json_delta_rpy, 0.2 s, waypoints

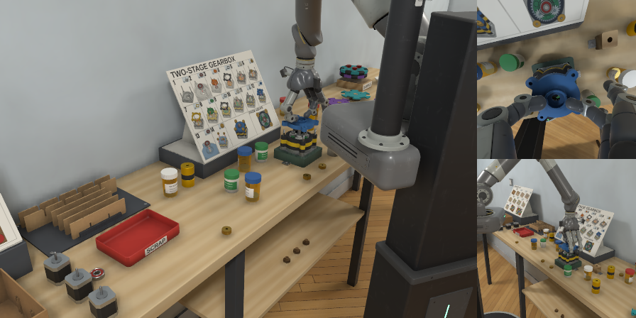R 553 9 141, 0 -1 -100, 31 -95 1, 32, tips 0 -30 158, 30 95 176, 0 26 160, -30 95 176. Base. Camera -662 644 647, 85 -29 -44, -32 -95 1

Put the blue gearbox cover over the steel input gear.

{"arm": {"position": {"x": 0.1, "y": 0.1, "z": -5.1}, "rotation": {"roll": -0.1, "pitch": 0.0, "yaw": -0.2}, "grip": 0.11, "thumb": {"thumb_x": 0.0, "thumb_y": 8.7, "thumb_z": -4.1}, "index": {"index_x": 0.0, "index_y": 0.0, "index_z": -0.1}, "middle": {"middle_x": 0.0, "middle_y": -12.2, "middle_z": -5.2}, "ring": {"ring_x": 0.0, "ring_y": -0.1, "ring_z": 0.1}}}
